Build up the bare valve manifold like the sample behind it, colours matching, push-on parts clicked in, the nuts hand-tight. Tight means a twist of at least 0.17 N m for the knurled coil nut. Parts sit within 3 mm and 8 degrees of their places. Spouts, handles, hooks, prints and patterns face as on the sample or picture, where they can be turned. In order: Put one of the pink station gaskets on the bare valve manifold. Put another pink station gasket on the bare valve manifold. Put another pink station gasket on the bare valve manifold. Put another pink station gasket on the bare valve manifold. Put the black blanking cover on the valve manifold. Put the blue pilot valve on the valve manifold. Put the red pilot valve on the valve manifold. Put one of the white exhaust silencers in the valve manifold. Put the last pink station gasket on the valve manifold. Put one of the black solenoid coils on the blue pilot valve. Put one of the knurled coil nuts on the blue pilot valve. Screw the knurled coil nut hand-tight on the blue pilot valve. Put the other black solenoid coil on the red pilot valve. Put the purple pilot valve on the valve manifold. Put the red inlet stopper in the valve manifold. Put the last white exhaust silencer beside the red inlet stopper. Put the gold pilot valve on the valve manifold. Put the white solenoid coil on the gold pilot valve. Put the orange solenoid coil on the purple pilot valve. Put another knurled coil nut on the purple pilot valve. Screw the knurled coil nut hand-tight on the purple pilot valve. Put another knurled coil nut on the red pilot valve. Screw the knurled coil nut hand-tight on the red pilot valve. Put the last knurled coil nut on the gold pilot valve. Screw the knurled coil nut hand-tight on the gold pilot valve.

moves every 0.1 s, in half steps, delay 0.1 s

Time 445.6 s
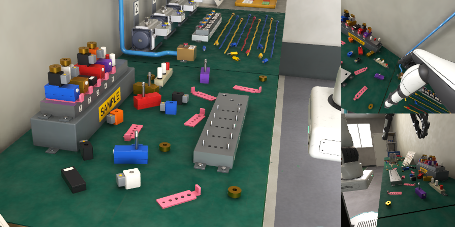C524 R552544602501600500403501526136t521485675i530648677m506649678r482650673l460647646e625475504

hold
B495499500
B482496500
B467492500
B456490500
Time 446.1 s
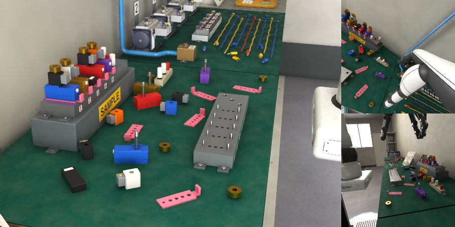C524 R554545602501600500403501526136t521485675i530648677m506649678r482650673l460647646e628475504

B453489500
B458491501
R497500499 B471494501
B488497500
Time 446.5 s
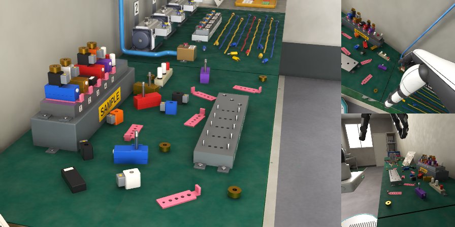C524 R577544601500600500403500526136t521484675i530649677m506649678r482650673l460647646e647475503

hold
hold
hold
hold
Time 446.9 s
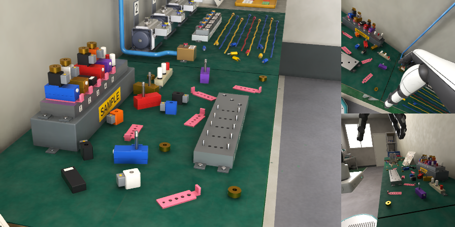C524 R577544601501600500403501526136t521484675i530649677m506649678r482650673l460647646e650475503

hold
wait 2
Rm500498500
Ri497500500m500479499r500489502l500498501
Ri494500500m500442482r500447494l502472509
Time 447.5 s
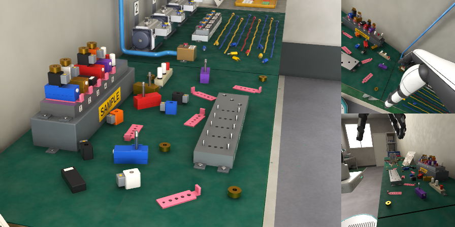C524 R577544601501600500403501526136t521484675i530649677m506649678r482650673l460647646e651475502

Ri493500499m502423449r502412457l508428497
Ri494500499m503438433r504424428l510412459
Rm503471448r502463436l506442434
Ri499500500r501493467l502480446
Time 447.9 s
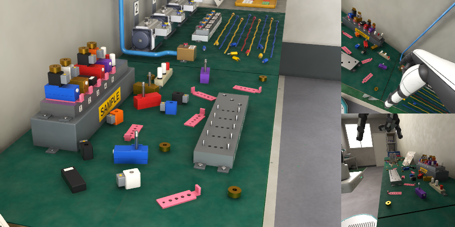C524 R577544601501600500403501526103t521484675i523648676m507569630r484563633l467575642e651475502

Rm500499493r501500492l500500475
Rm500500498r501500497l501500497
Rr501500497l501500497
Rr500500497
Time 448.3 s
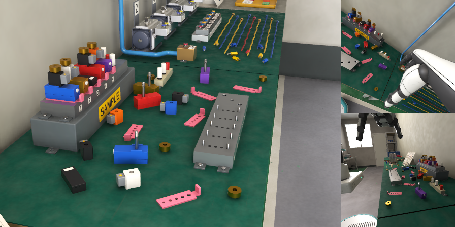C524 R577544601501600500403501526100t521484675i522648676m508562606r486556600l469554588e651475502

Rr500500497l500501496
Rt500501500i500495501r500501496
R492502491t500506502i500487502
R481506481t500512501i500482501
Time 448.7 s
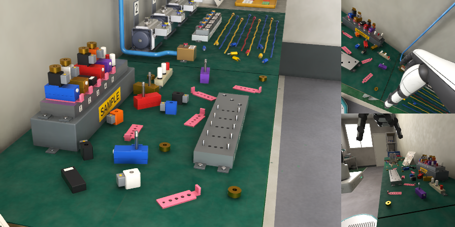C524 R577544601501600500403501526099t521485675i522647676m509562606r486557596l470555585e651475502

R463512464t500515501i500485501
R449516449t500512500i500488500
R437520436t500510500i500488500
R430522428501498502500t500512500i500488500
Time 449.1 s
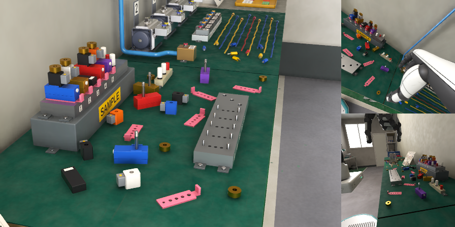C524 R570547594501600500403501526073t522500677i522627678m509562606r486557594l469556585e653475500

R426524426t500512500i500488496
R426526426t500511500i500488489
R426526426t500510499i501488481
R426524426t500509495i502489483
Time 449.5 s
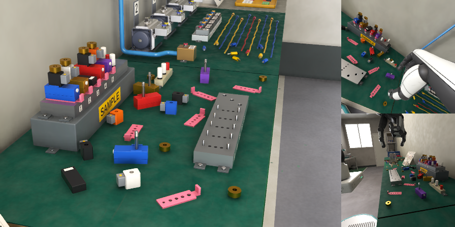C524 R554552578502600500403501525051t522513677i522610674m509562606r486557594l469556585e656476499

R426524426499498503500t500510489i502490490
R426524426t501510483i501496497
R426524426t500506489i500497499
R425524424500498504500t501506488
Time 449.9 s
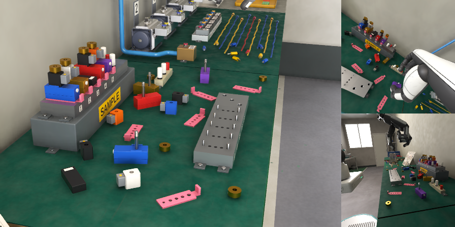C524 R538558563502600501403501525031t522527666i524597657m509562606r486557594l469556585e656475503

R426526426
R427524428t501503495i500499500
R426524426t501503499
R426524426498498504500
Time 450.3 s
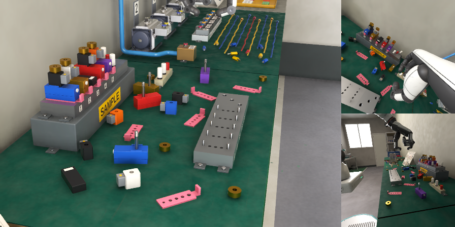C524 R522563547501600502403500524025t523533655i524596656m509562606r486557594l469556585e649475508

R427526428t500504500
R427526428t500503499i500498499m500500499
R426526426499498503500t500501500i500499500m500501500
R427524428t500501500i500501500
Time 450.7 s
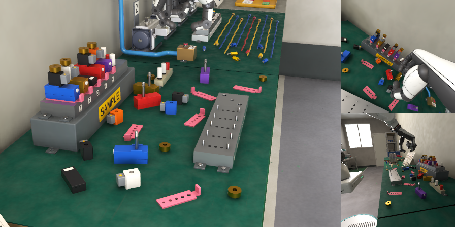C524 R506569531500600501403500523021t524536655i524596656m509562605r486557594l469556585e637475511

R426526426i500501500m500500501
R427524428
R433522434i500499500
R440520441
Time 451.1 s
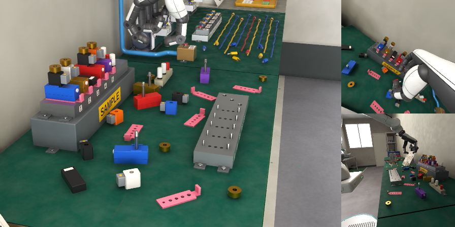C524 R490574515500600501403500523020t524537655i524596656m509562606r486557594l469556585e621479509

R454516456499498503500
R468510471
R484502486
hold
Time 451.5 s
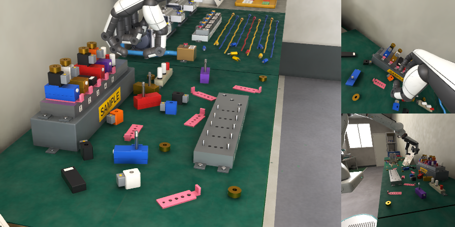C524 R480578505500600502402500522020t524537655i524596656m509562606r486557594l469556585e611483507

hold
hold
hold
hold
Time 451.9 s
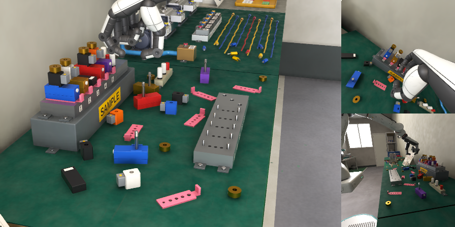C524 R478578503499600501402499522020t524537655i524596656m509562606r486557594l469556585e611483507

hold
R505496504
hold
hold
hold
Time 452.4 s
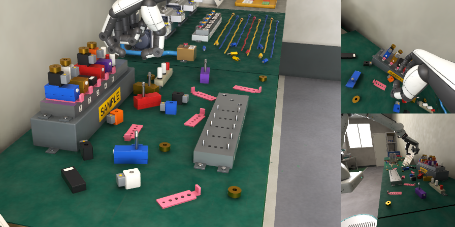C524 R478578504499600501402499522020t524537655i524596656m509562606r486557594l469556585e611483507

R501500502
R503510501e500512500
R503526501e502528499
R503542501e500540500
R503550501e497542499
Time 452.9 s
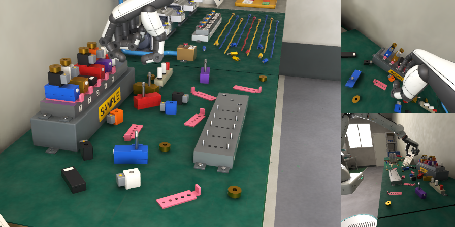C524 R478582504499600501402499522020t524537655i524596656m509562606r486557594l469556585e611486507

R503546501e500540500
R503538501e502540499
R503536501e503540501
R503532501e503540501
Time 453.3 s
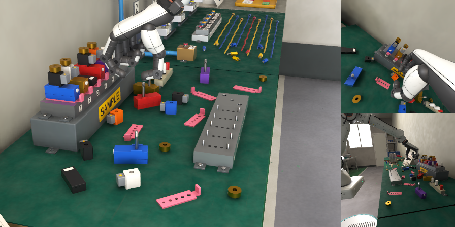C524 R478591504499600501402499522020t524537655i524596656m509562606r486557594l469556585e610495507

R501520502e504534500
hold
hold
hold
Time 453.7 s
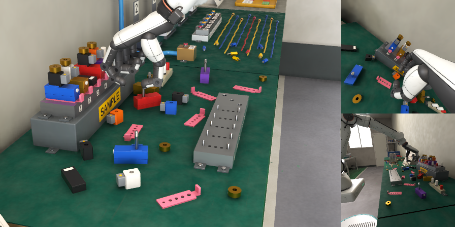C524 R478596504499600501402499522020t524537655i524596656m509562606r486557594l469556585e611501507

hold
hold
R503514501
R502532499
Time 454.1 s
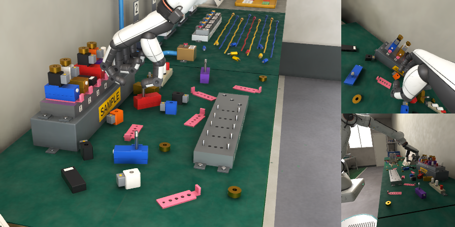C524 R478596504499600501402499522020t524537655i524596656m509562606r486557594l469556585e611501507

R501550497499502503500
R501556497
R501558497
R502560499
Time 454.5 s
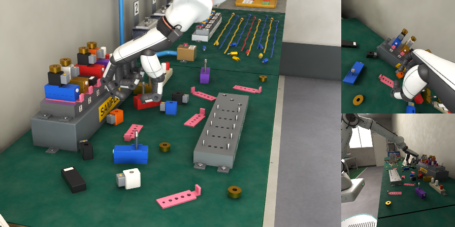C524 R477607503498600501403498522020t524537655i524596656m509562606r486557594l469556585e608503506

R500560500
R502558499
R503552501
R503544501
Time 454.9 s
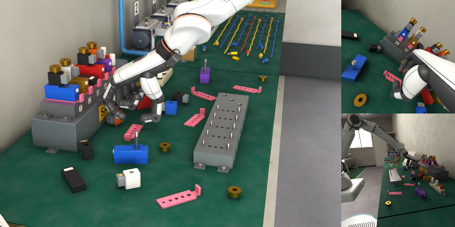C524 R477621503498600501403498522020t524537655i524596656m509562606r486557594l469556585e602506506

R503530501
R503520501
R501508502
hold
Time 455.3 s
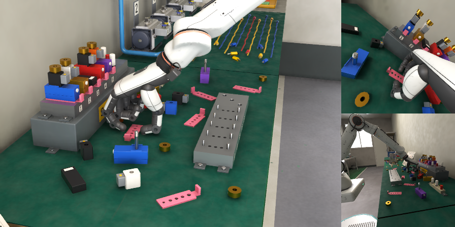C524 R477627503498600501403498522020t524537655i524596656m509562606r486557594l469556585e599508506

R504500502
hold
Rt500502500i500498500
Rt501504500i501495500
hold
Rt500504500i500495500
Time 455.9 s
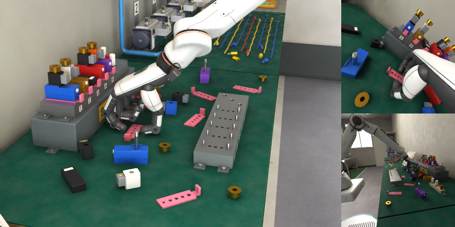C524 R477627503498600501403497522018t524539654i524594656m509562606r486557594l469556585e599508506

Ri500496500
Ri500496500
Rt500502500i500496500
Rt500503500i500496500
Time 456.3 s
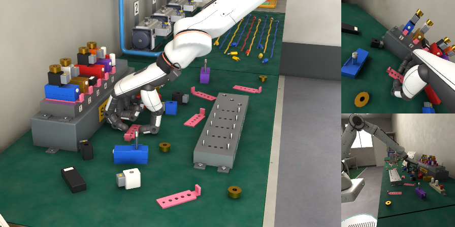C524 R477627503498600501403497522013t524542654i525590656m509562606r486557594l469556585e599508506

Rt500504500i500496500
Rt500501500i500499500
Rt500501499i500498499m500500499
Rt501503498i501496498m500500496r500500496l501501497
Rt501505498i501494498m500499495l501501496
R503500501m500500495r500500496
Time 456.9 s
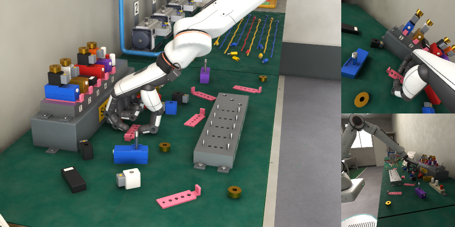C524 R477627503498600501403497522010t524543654i525588656m509562603r486557592l470556583e599508506

Rt501506498i501494498m500500495r500500496l501501496
Rm500500495r499500496
Rm500500496r499500496l501501497
R503498501t500508497i501493497m500500496r500501496l500501497
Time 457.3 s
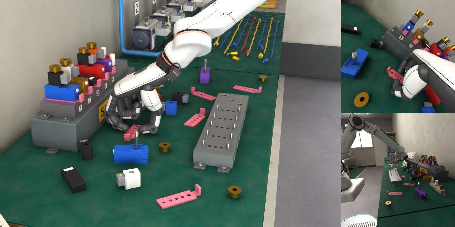C524 R477627503498600501403497522010t525543655i525588656m509561597r486557587l470557578e599508506

R503486501t501510496i502490496m500500496r500501496l500501497
R504470500500498500500t501511496m500500496r500501496l500501497
R516446492500490500500i502489496m500501497r499501497l500501497
R528438485500480500500i501489495m500501497r499501497
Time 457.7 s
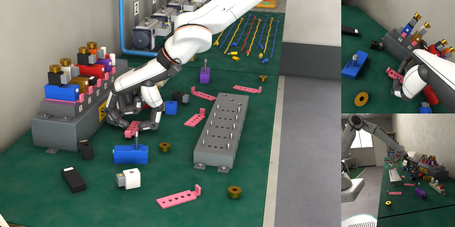C524 R477624503498600501402497522010t524543655i526587657m509561592r486558583l469559575e600507506

R534450479498474501500
R537470480499472498500m500502498r500502499l500500499
R535482481499472498500
R534482479499472498500
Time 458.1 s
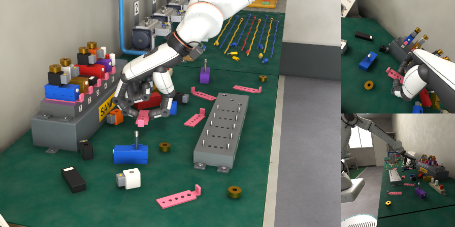C524 R485614498498600501400498502011t525543655i525587657m509563589r486559580l469559573e609502507

R536486478497470499500r500502499
R537488477497466499500
R537490480499466498500
R540490477499462498500
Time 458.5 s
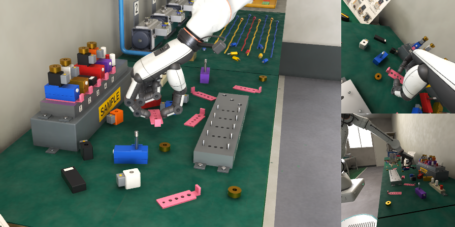C524 R491612493498600500402498482011t525543655i525587657m509564589r486561579l469559572e615499508

R544492473496458498500
R548490470496454498500
R550490467497448499500
R556490465497444499500
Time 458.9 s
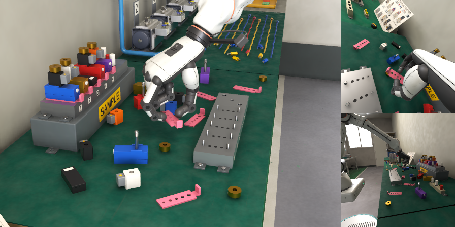C524 R502610487498600500414498449011t525543655i525587657m509564589r486561579l469559572e619498509

R559490463498442497500
R559490463498442497500
R562492459498442497500
R562496459498444497500
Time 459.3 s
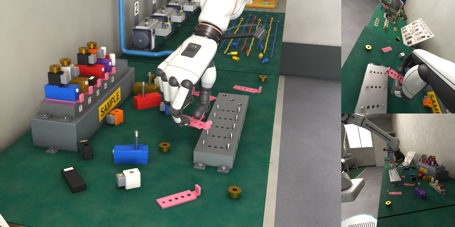C524 R514608479498600499444499417011t525543655i525587657m509564589r486561579l469559572e621497509

R559506463497450495500
R551516468497460495500
R534524479498474497500
R520526490500486496500
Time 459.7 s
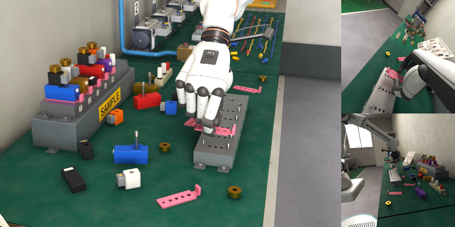C524 R524609472500600499472499404011t525543655i525587657m509564589r486561579l469559572e620497508

R509518499
hold
hold
R503498501
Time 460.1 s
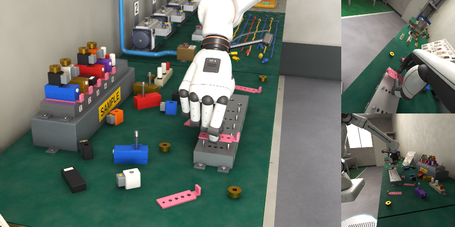C524 R527613470501600499477499403011t525543655i525587657m509564589r486561579l469559572e618498508

R503502501
R502506499
R502508499498498501500
R502508499
R501508502
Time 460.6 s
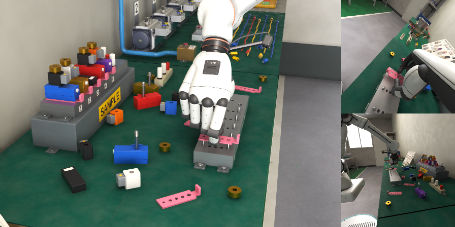C524 R527615470502600498478499402011t525543655i525587657m509564589r486561579l469559572e617499508

R501508502501500502500
R503508501
R503508501
R501510502
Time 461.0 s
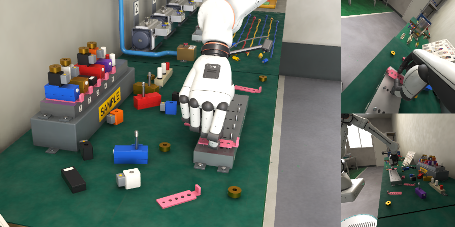C524 R527617470501600498478499402011t525543655i525587657m509564589r486561579l469559572e616499508

R501510502
R503510501
hold
R503498501
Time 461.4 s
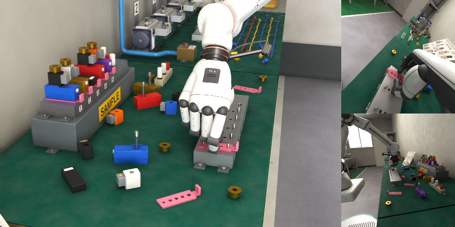C524 R527619470501600498478499402011t525543655i525587657m509564589r486561579l469559572e615499508

R501498502
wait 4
Rt500511496i502490495
R503500501t500505498i501495498
Rt500499500i500500501
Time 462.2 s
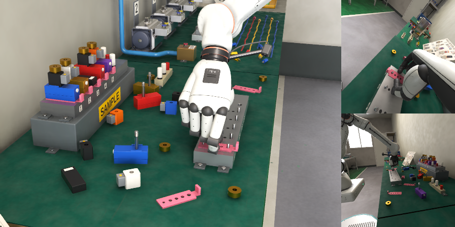C524 R527619470501600498478499402011t525543655i525587657m509564589r486561579l469559572e615499508

Ri500501500
Rt500498500i499502500
Rt500497500i499503500
R501498502t500496500i499505500
Rt500495500i499506500
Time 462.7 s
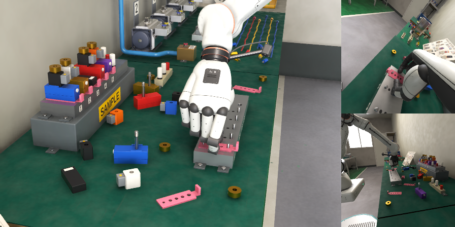C524 R527619470501600498478499402013t524542655i525588656m509564589r486561579l469559572e615499508

Ri499505500
Rt500499500i500502500
hold
R502496499t500499500i500503500m500499503r500499502l500499502
R500482496500498500500m500498509r500496505l501498505
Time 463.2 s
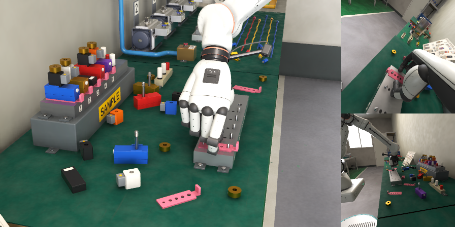C524 R527619470501600498478499402020t524538655i524594656m509564589r486561579l469559572e615499508

R494468487500494500500t499500500m500497511r500497509l502496506
R482466467500484500500i499500500m500498510r500500506l501498507
R471476445500474500500i500499500m500500508r500499504
R466492434500468500500r500500503l500500505
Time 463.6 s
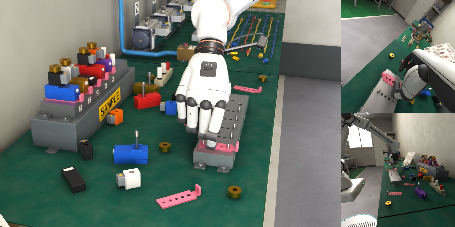C524 R524614465501600499487499401020t524537655i524597656m509561601r486559588l469556580e614500507

R465502432500464500500m500501503l501500502
R464510435498462501500r500500503l501500503
R464514435497462499500m500500501r500500503
R465516437497464499500
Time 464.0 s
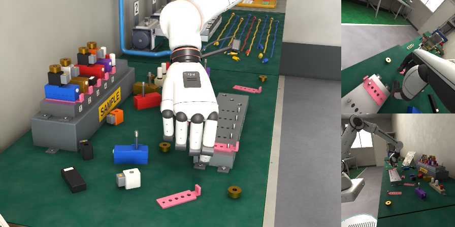C524 R517614452501600500511499401020t524537655i524596656m509562605r486558590l470556583e600508501

R466514434498464501500r500499502
R468514437498468501500
R469514442498472501500
R474510455497478502500
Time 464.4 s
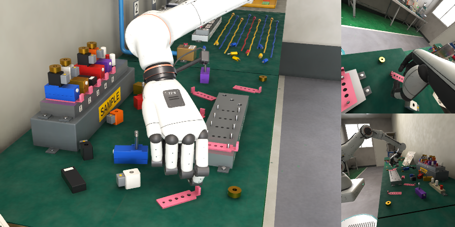C524 R508618436502600500539499408020t524538655i524596656m509562605r486557594l470556584e585521493

R485506469497486502500
R494500487
R500498496
hold
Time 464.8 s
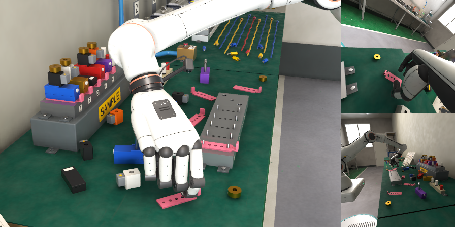C524 R505620430502600499548498412020t524538655i524596656m509562605r486557594l470556584e579530488

R501498502500500500500
hold
R503498501
hold
hold
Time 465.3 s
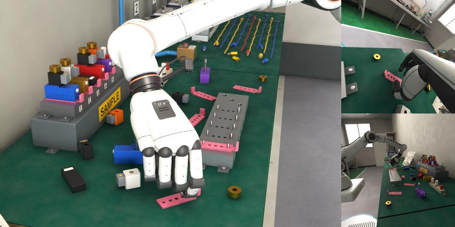C524 R505620430502600499548498412020t524538655i524596656m509562605r486557594l470556584e579530488

hold
R503496501
hold
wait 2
R503510501
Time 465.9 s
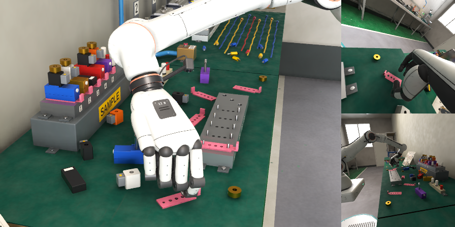C524 R505620430502600499548498412020t524538655i524596656m509562605r486557594l470556584e579530488

R504522502
R504526502
R501524502
R501520502
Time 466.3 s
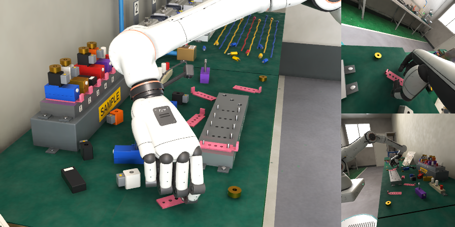C524 R505624430502600499548498412020t524538655i524596656m509562605r486557594l470556584e578531488

R503514501
R503506501
hold
hold
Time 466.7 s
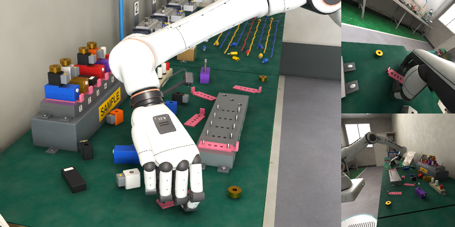C524 R505627430502600499548498412020t524537655i524596656m509562605r486557594l470556584e577532487

Rt501505500i501495500
hold
Ri500495500
Ri500495500
Ri500495500
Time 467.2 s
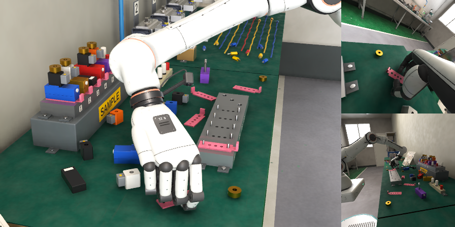C524 R505627430502600499548498412014t524542655i525591656m509562605r486557594l470556584e577532487

Rt500502500i501495500
Rt500503500i501495500
Rt499500500i500499500
Rt500501499i500498499m500500499
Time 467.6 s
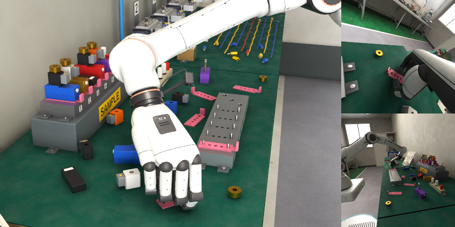C524 R505627430502600499548498412010t524543655i525587657m509562605r486557594l470556584e577532487

R502500503t500503498i500496498m500500496r500501497l500500497
Rt501506497i501494497m500499495r500500496l501500496
Rm500500495r500500496
Rt501507498i501493498m500500495r499500496l501501496
